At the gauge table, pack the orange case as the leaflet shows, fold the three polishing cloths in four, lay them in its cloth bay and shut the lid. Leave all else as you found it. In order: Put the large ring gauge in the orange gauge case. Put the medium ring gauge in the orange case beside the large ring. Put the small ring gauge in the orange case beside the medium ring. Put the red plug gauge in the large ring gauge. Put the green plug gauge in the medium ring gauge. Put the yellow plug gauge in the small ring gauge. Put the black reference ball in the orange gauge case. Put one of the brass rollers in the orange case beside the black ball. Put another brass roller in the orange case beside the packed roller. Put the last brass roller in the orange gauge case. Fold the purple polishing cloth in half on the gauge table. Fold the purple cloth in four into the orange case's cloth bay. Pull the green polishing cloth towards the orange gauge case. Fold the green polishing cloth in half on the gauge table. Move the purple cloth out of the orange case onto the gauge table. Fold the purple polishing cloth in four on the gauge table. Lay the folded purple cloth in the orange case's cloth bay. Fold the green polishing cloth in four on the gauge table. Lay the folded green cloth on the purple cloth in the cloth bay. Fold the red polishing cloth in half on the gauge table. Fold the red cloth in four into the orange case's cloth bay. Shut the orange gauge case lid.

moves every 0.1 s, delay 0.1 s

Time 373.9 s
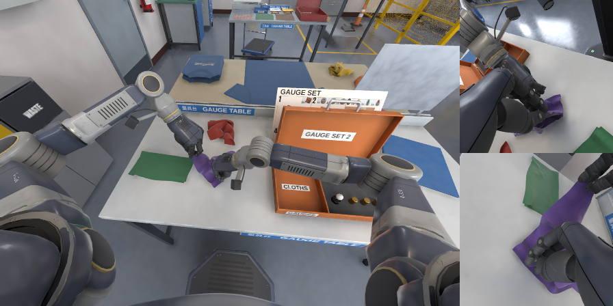C552 R492637328501600500409501542000t516560616i524548623m505542620r490543554l478542549e591583298 L465610336500600500415500552000t514459624i524452625m505449625r490457556l478458551e392567299 E505552

Rt497466509i503516500m500520504r500497510l501497509
Rt496467509i503517502
Rt496467510i504516504m500519507
Rt495469509i503513504m500517507r500500502
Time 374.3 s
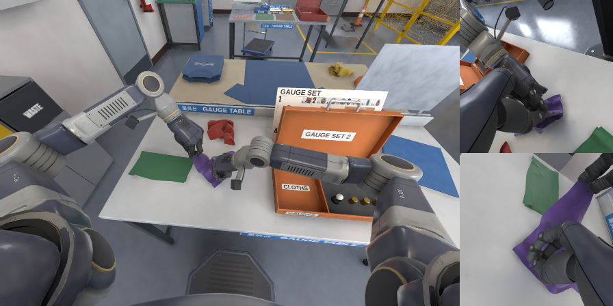C552 R492637328501600500409501542000t516548620i526559622m505554621r490540564l478539558e591583298 L465610336500600500415500552000t514459624i524452625m505449625r490457556l478458551e392567299 E505552

Rt498488501i500504501m501507502r500500502l500500502
Rt500497499i498501500
Rt501500499
Rt502501500i498499501
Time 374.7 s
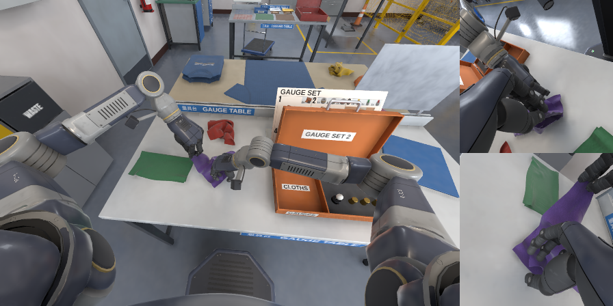C552 R492637328501600500409501542025t512527625i526567624m506566625r490540566l478539560e591583298 L465610336500600500415500552000t514459624i524452625m505449625r490457556l478458551e392567299 E505552

hold
Ri499499501
Rt501500500i499499500
hold
Rt501500499i499499500m501499500
Ri499500500
hold
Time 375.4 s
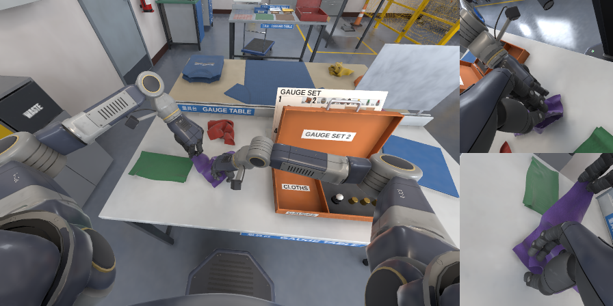C552 R492637328501600500409501542023t515527625i524566625m506566625r490540566l478539560e591583298 L465610336500600500415500552000t514459624i524452625m505449625r490457556l478458551e392567299 E505552

hold
R500499499500503500500t500497500i500503500m500503500 L500498501
R499499498500506500500 L500496504500501500500
R498500498500509500500 L500495506
R498500498500511500500 L500494507500501500500
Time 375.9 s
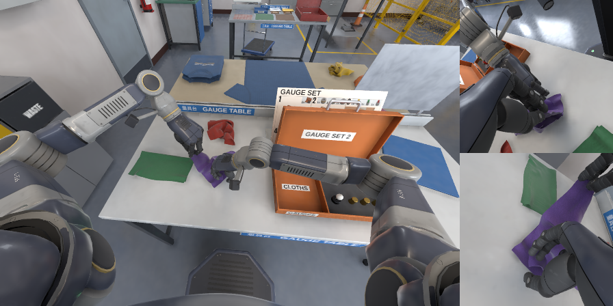C552 R491637327501600500411501546027t515526624i524568625m507568625r490540566l478539560e591584298 L465609337500600500415500552000t514459624i524452625m505449625r490457556l478458551e393567300 E505552

R498499497501512500500 L500494508
R498499497501512500500 L500494508500501500500
R497500498500512500500 L500494507501502500500
R497500497500512500500 L500494508
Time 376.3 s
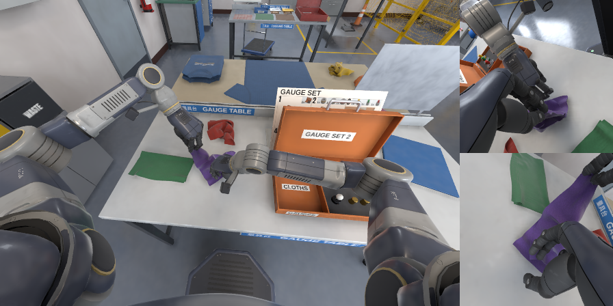C552 R490637327500600500422500563029t515525624i524569625m507568625r490540566l478539560e588588298 L464606342500600500416500554000t514459624i524452625m505449625r490457556l478458551e395565303 E505552

R498500497500512500500 L500494508500501500500
R498500498500512500500e492505502 L500494508500501500500
R497499498500512500500 L500494508500502500500
R497499497501512500500 L500495508
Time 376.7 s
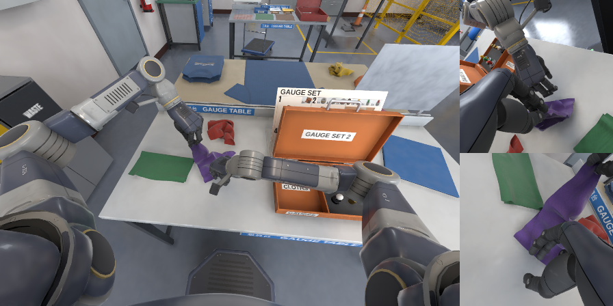C552 R489637326500600500433501575029t515525624i524569625m507568625r490540566l478539560e585590298 L464604345500600500417500555000t514459624i524452625m505449625r490457556l478458551e397564304 E505552

R498500497501511500500 L500495508
R498500498500511500500 L500494508500501500500
R498500498500511500500 L500494507e506493505
R499499498500509500500 L500495506501501500500
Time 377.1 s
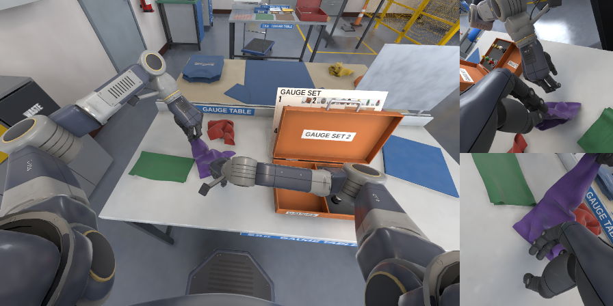C552 R488637326500600500448500585029t515525624i524569625m507568625r490540566l478539560e580594299 L464602349500600500418500557000t514459624i524452625m505449625r490457556l478458551e400563307 E505552

R499499498500507500500 L500496504
R499500498500505500500 L501498502500501500500
L501499500
hold
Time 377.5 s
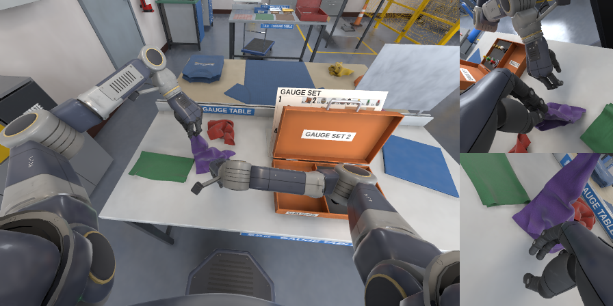C552 R487637325500600500458500591029t515525624i524569625m507568625r490540566l478539560e577595299 L464601352500600500418500558000t514459624i524452625m505449625r490457556l478458551e402561308 E505552

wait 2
L500499499
R501499499t500495500i500505500m500506500 L501498499
R505497498501501502500t500486500i500514500m500514500 L502495497500499499500
R509494496501503505500e514501493 L504491495501498498500
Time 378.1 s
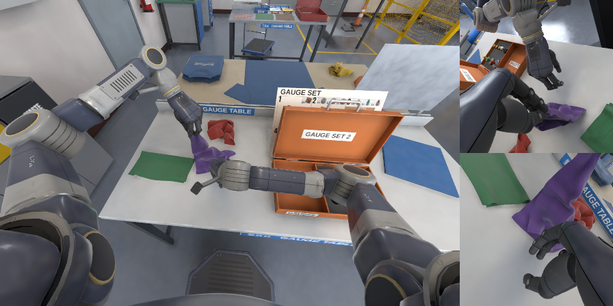C552 R487637325500600500458500591034t515523624i524571625m507571625r490540566l478539560e577595299 L464600352501600500418500558000t514459624i524452625m505449625r490457556l478458551e402560309 E505552

R513492494501504507500 L505486493501497497500
R517490494501504508500 L506483492501496496500
R518490494501504509500 L506483492501496495500
R517491494501504509500 L507483492500496495500
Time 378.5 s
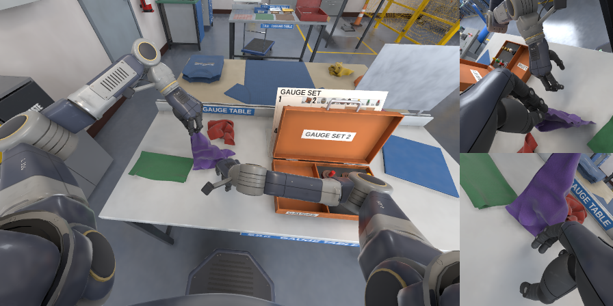C552 R493633323489599502464494593056t515511624i524582625m507582625r490540566l478539560e585597294 L466594349506600502416504554000t514459624i524452625m505449625r490457556l478458551e399560307 E505552

R517491494501504509500 L506484492500496495500e494497495
R516491495501505509500 L506483493500496495500
R516491496501505509500 L506483492500495494500
R517492496500504509500e521502472 L507483492500495494500
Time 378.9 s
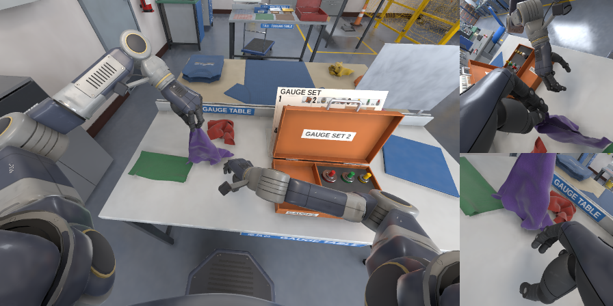C552 R499629321475597505472488595057t515511624i524583625m507582625r490540566l478539560e595601283 L469587347513599502413511548000t514459624i524452625m505450624r490457556l478458551e396559304 E505552

R516492496500504510500e521501470 L506484492500496494500
R516492496501505510500e518502468 L507483492500496494500
R516492496501505510500 L507484492499496494500
R516492497500504511500 L506484493499495494500
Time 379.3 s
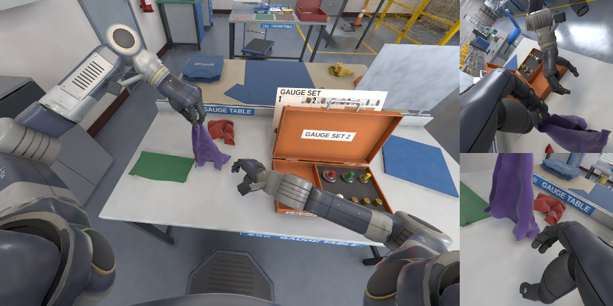C552 R506626320461592508481484597057t515511624i524583625m507582625r490540566l478539560e604603269 L472580344522597503411519542000t514459624i524452625m505450624r490457556l478458551e393560301 E505552

R516492498499504511500 L506484492499495493500
R516493498499504511500 L507483492499496493500
R515493498499504511500 L507484492498496493500e495502494
R515493498499504511500 L507484492498495492500e494503493
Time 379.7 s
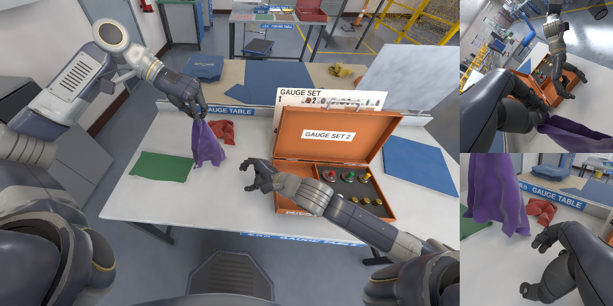C552 R512622320446584510490482598057t515511624i524583625m507582625r490540566l478539560e610602254 L476573341532595503411529535000t514459624i524452625m505450624r490457556l478458551e391562299 E505552

R515493498499504511500 L506484492499495492500e495504494
R515494499499504511500 L506485492499496493500
R513494500499503511500 L506486493499496493500
R511496500499503510500 L505488494499496493500
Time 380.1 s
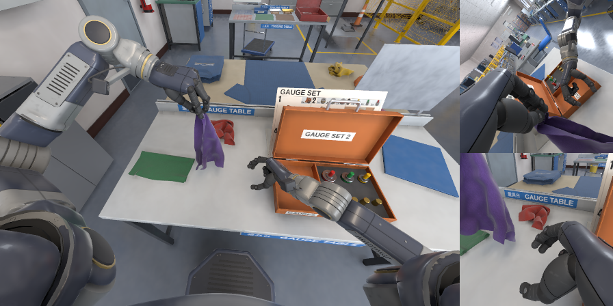C552 R518619320434574513499483598057t515511624i524583625m507582625r490540566l478539560e614599241 L479566338542591504413539528000t514459624i524452625m505450624r490457556l478458551e389563297 E505552

R509497500499502507500 L503491495500497495500
R506498499499502504500 L502494496500498497500
hold
R500499499500500501500
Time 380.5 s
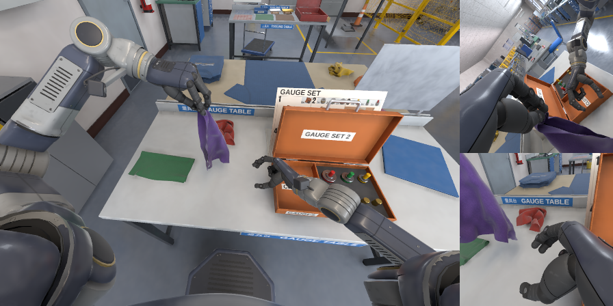C552 R522618320427567514504484599057t515511624i524583625m507582625r490540566l478539560e616595235 L480562337548588505414545524000t514458624i524452625m505450624r490457556l478458551e388565295 E505552

hold
hold
hold
hold
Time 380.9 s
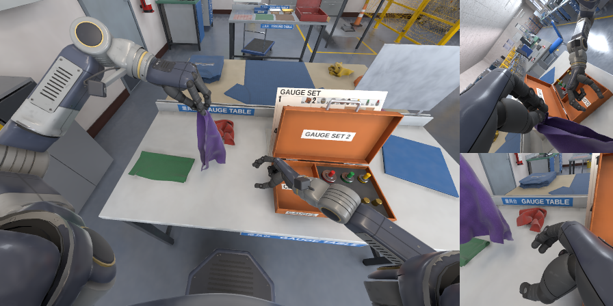C552 R521617320427567514504484599057t515511624i524583625m507582625r490540566l478539560e616595234 L480562337548588505414545524000t514458624i524452625m505450624r490457556l478458551e388565295 E505552

hold
R499500499
hold
hold
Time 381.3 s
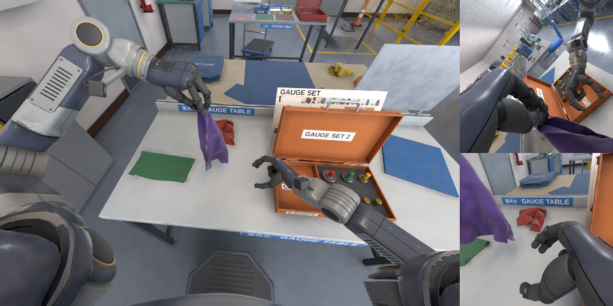C552 R521618320427567514504484599057t515511624i524583625m507582625r490540566l478539560e616595234 L480562337548588505414545524000t514458624i524452625m505450624r490457556l478458551e388565295 E505552

hold
hold
hold
hold
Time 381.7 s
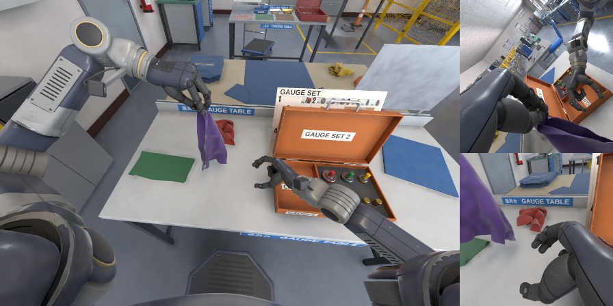C552 R521618320427567514504484599057t515511624i524583625m507582625r490540566l478539560e616595235 L480562337548588505414545524000t514458624i524452625m505450624r490457556l478458551e388565295 E505552

hold
hold
hold
hold
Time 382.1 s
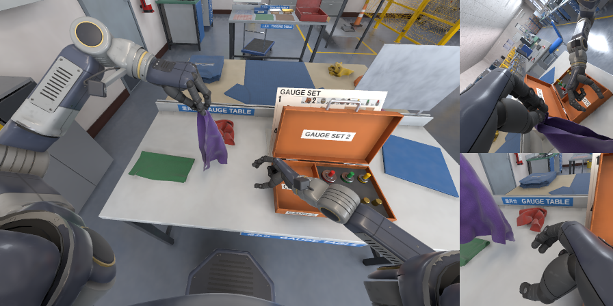C552 R521618320427567514504484599057t515511624i524583625m507582625r490540566l478539560e616595235 L480562337548588505414545524000t514458624i524452625m505450624r490457556l478458551e388565295 E505552

hold
hold
hold
hold
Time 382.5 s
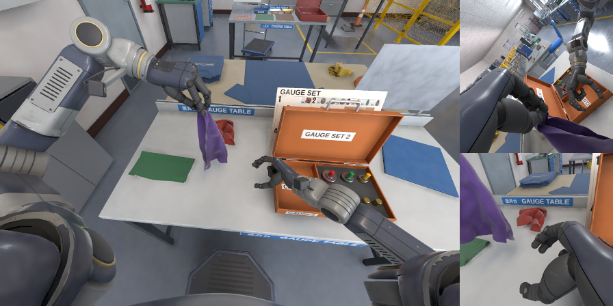C552 R521618320427567514504484599057t515511624i524583625m507582625r490540566l478539560e616595235 L480562337548588505414545524000t514458624i524452625m505450624r490457556l478458551e388565295 E505552

hold
hold
hold
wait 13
Le504507504
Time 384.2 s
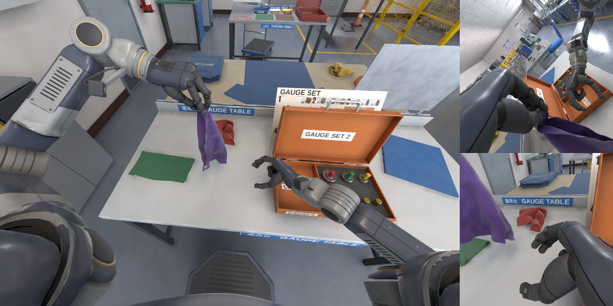C552 R521618320427567514504484599057t515511624i524583625m507582625r490540566l478539560e616595235 L480562337548588505414545524000t514458624i524452625m505450624r490457556l478458551e388565295 E505552

Le509519507
Le514525510
L501499498e515523510
L500499498500498500500e511518506
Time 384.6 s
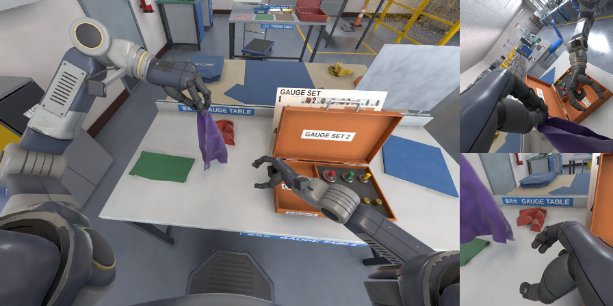C552 R521618320427567514504484599057t515511624i524583625m507582625r490540566l478539560e616595235 L480562336548588505414545524000t514458624i524452625m505450624r490457556l478458551e391572297 E505552

L499499499500496500500e505512501
L499499498499493500500
L498499498499490500500
L498499498499489500500
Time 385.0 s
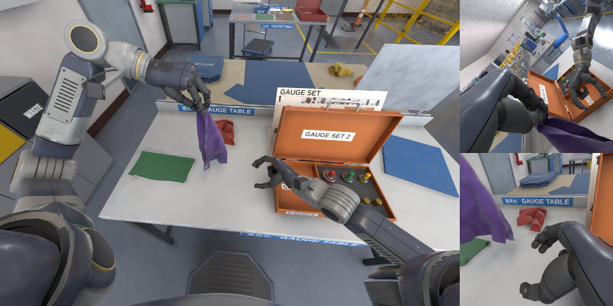C552 R521618320427567514504484599057t515511624i524583625m507582625r490540566l478539560e616595234 L480562336547588508412545517000t514458624i524452625m505450624r490457556l478458551e393577298 E505552

L498498499499489500500
L498499499499489500500
L498499498499489499500
L498499498499489499500
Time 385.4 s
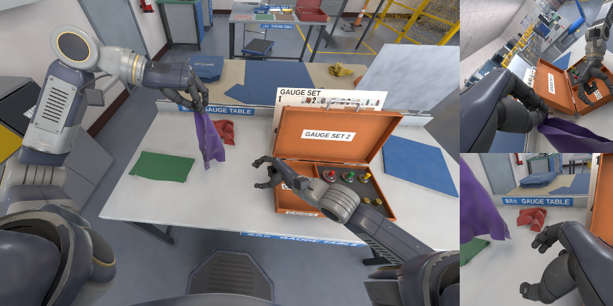C552 R521618320427567514504484599057t515511624i524583625m507582625r490540566l478539560e616595235 L479562337545588514411546501000t514458624i524452625m505450624r490457556l478458551e390578294 E505552

L498499499499489499500t506465481
L498499499498489500500e491495490
L499499498498489500500
L499498498499489499500
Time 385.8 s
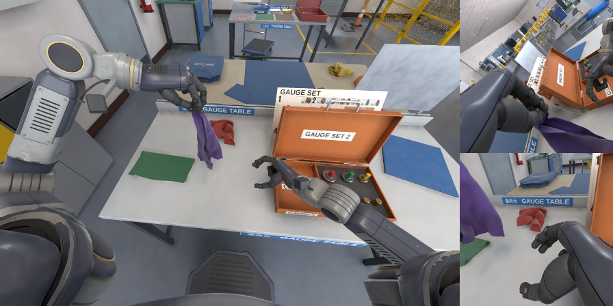C552 R521618320427567514504484599057t515511624i524583625m507582625r490540566l478539560e616595235 L478562337542588520413546482000t514458624i524452625m505450624r490457556l478458551e386576288 E505552

L498498499499489499500
L498499499499489499500
L498499499499489499500
L499499498498489499500e492490491
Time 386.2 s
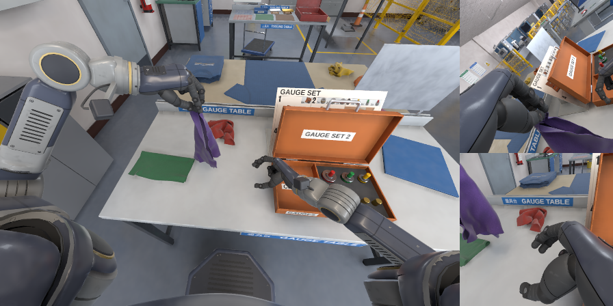C552 R521618320427567514504484599057t515511624i524583625m507582625r490540566l478539560e616595235 L477561337540588525417547469000t514458624i524452625m505450624r490457556l478458551e384576285 E505552

L499499498498489500500
L498499499499489499500
L498499499499490499500
L498499499499490499500
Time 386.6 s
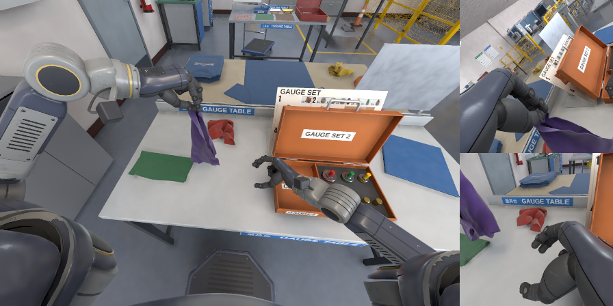C552 R521617320427567514504484599057t515511624i524583625m507582625r490540566l478539560e616595235 L476560337536588530425547453000t514458624i524452625m505450624r490457556l478458551e380570281 E505552

L498499499499489498500
L499499498499489498500
L499498498499489498500
L498498499499489498500
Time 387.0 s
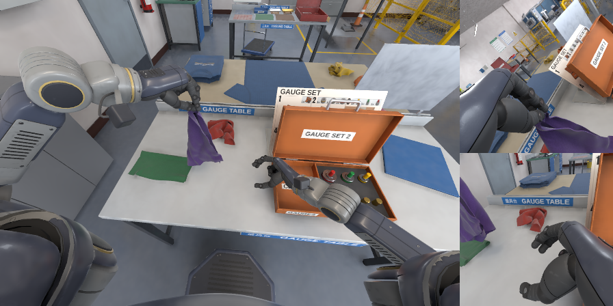C552 R521617320427567514504484599057t515511624i524583625m507582625r490540566l478539560e616595235 L476560337534588534434547442000t514457624i524452625m505450624r490457556l478458551e379567279 E505552

L498499499499489498500e497488496
L499499499498489498500
L498499499499490497500
L498499499499490497500
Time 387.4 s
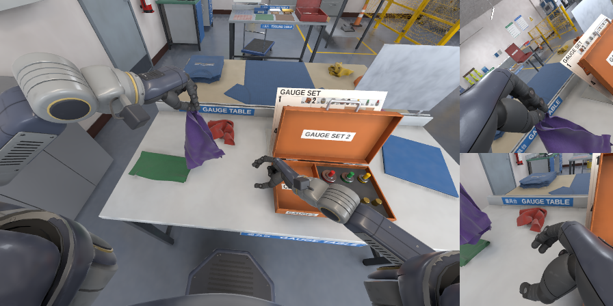C552 R521618320427567514504484599057t515511624i524583625m507582625r490540566l478539560e616595235 L475560337531588537446548431000t514457624i524452625m505450624r490457556l478458551e377562277 E505552

L498499499499489497500
L499499499499489497500e499487501
L499499498499489497500
L498499499499490497500
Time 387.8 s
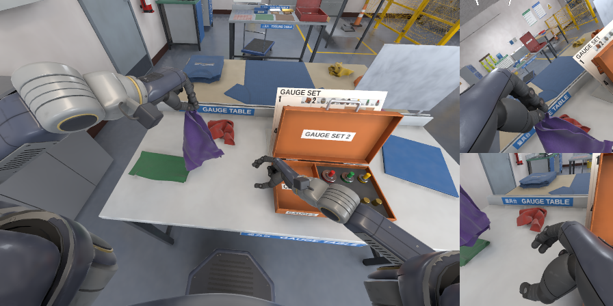C552 R521618320427567514504484599057t515511624i524583625m507582625r490540566l478539560e616595235 L474560338529587540461549422000t514457624i524452625m505450624r490457556l478458551e377558278 E505552

L499499499499491498500
L499499499499493498500
L499499499500495498500
hold
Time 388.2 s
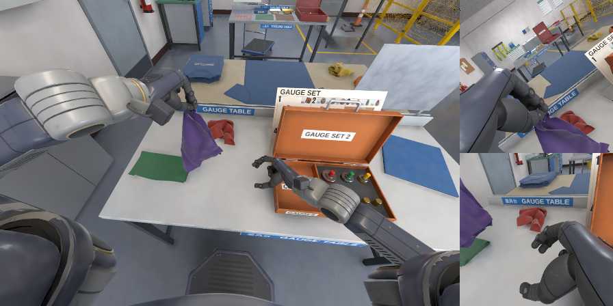C552 R521618320427567514504484599057t515511624i524583625m507582625r490540566l478539560e616595235 L473560338527586543472549417000t514457624i524452625m505450624r490457556l478458551e378554280 E505552

L500499498500499500500
hold
hold
hold
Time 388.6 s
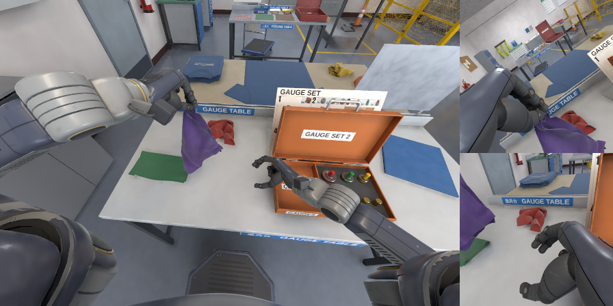C552 R521618320427567514504484599057t515511624i524583625m507582625r490540566l478539560e616595235 L473560338527586543474550417000t514457624i524452625m505450624r490457556l478458551e378554280 E505552

hold
hold
hold
hold
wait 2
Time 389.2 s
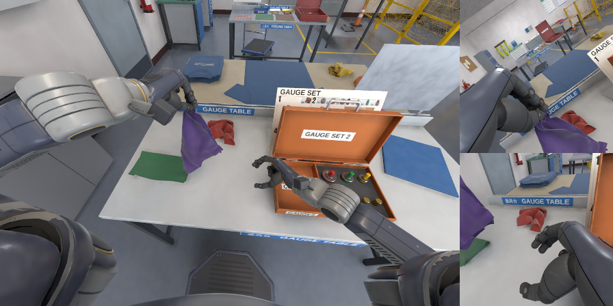C552 R521618320427567514504484599057t515511624i524583625m507582625r490540566l478539560e616595235 L473560338527586543474549417000t514457624i524452625m505450624r490457556l478458551e379554280 E505552

hold
hold
hold
hold
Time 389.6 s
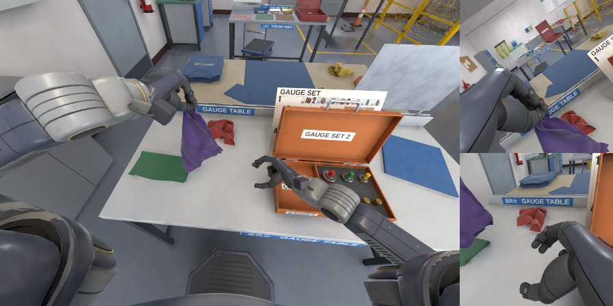C552 R521618320427567514504484599057t515511624i524583625m507582625r490540566l478539560e616595235 L473560338527586543474549417000t514457624i524452625m505450624r490457556l478458551e379554280 E505552

hold
R497494501500500502500t500504500i500497500m500498500
R494489503499501504500t500512500i500489500m500489500
R492484505499502507500t500513500i500488500m500488500
R490480506499502508500t500511500i500488500m500488500
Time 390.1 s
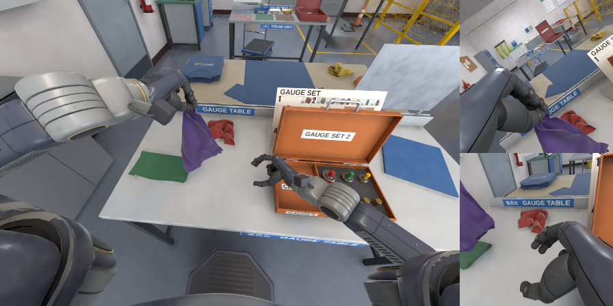C552 R520615321425565514505485599050t515514624i524579625m507580625r490540566l478539560e615596236 L473560338527586543474549417000t514457624i524452625m505450624r490457556l478458551e378554280 E505552

R488479506498502508500t500510500i500488500m500488500
R487479506498502508500t500509500i500495500m500495500
R487480507499502508500t500505500i500495500m500495500
R487480507499502508500t500503500i500497500m500497500
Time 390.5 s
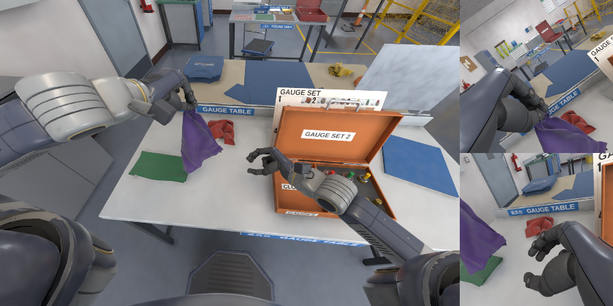C552 R515606324418556514510489599022t515528624i524565625m507565625r490540566l478539560e612602241 L473560338527586543474549417000t514457624i524452625m505450624r490457556l478458551e379554280 E505552

R487480507499502508500t501502499m499498499l501500499e488513517
R487481506499502508500t501513496i499493498m499493497r500500498l501500498e488511518
R486481507499501508500t500503499i499498499m500498499r499500500l501500500e486512518
R486481507499501507500t501509498i499495499m500495499r500500498l500500499e485511520
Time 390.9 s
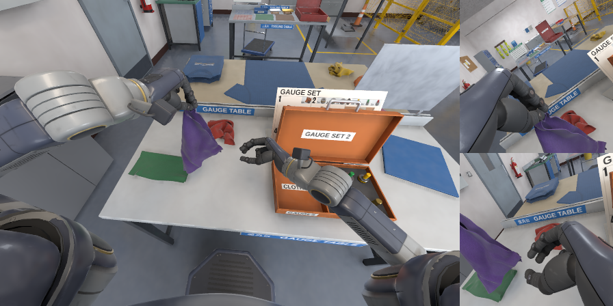C552 R509597328412545516514492599013t515533623i524561625m506561624r490540566l479539559e606608249 L473560338527586543474549417000t514457624i524452625m505450624r490457556l478458551e379554280 E505552

R485481506499501507500t499494502i500503501m500503502r500500501l500500501e485509521
R485481506499501507500t500501500i500499500m500500501r500501500l500500499
R485481507499501506500t499494502i501504501m500503502r500500501l500500501
R484482507500501506500
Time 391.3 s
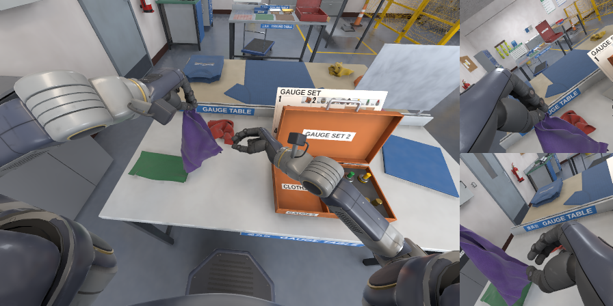C552 R502588331408536516515496599009t515536623i523559625m506560625r490540565l479539559e600612258 L473560337527586543474549417000t514457624i524452625m505450624r490457556l478458551e379554280 E505552

R484482507500501507500
R484482506499501506500m500501500
R485484505499501505500
R487487505500501505500
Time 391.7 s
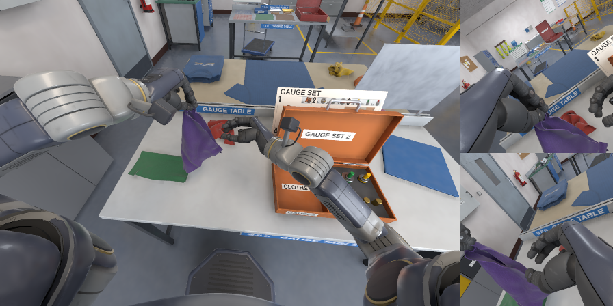C552 R493579335405527517517499599014t515533624i524562625m506561626r490540566l479539560e591613270 L473560337526586543474549417000t514457624i524452625m505450624r490457556l478458551e379554280 E505552

R491490504
R494493502500500502500
R497496500
hold
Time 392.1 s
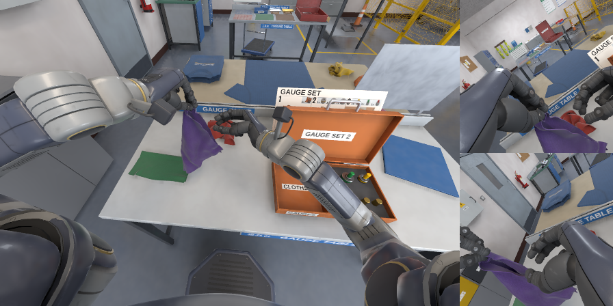C552 R490575337404523517518500598014t515532624i524562625m506562625r490540566l479539560e589613274 L473560337527586543474549417000t514457624i524452625m505450624r490457556l478458551e379554280 E505552

hold
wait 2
R498498500
R496497501
R494496503
